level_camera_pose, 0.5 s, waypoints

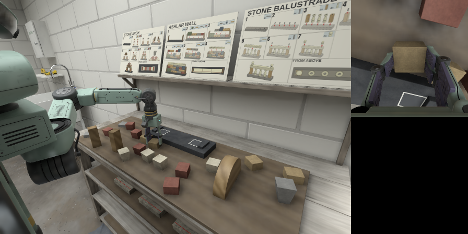R -141 447 802, 0 100 0, -93 0 36, 55. Base. Camera 498, -2 37 93, 100 7 0
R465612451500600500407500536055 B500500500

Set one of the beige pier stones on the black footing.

R464599453500600500409500542047
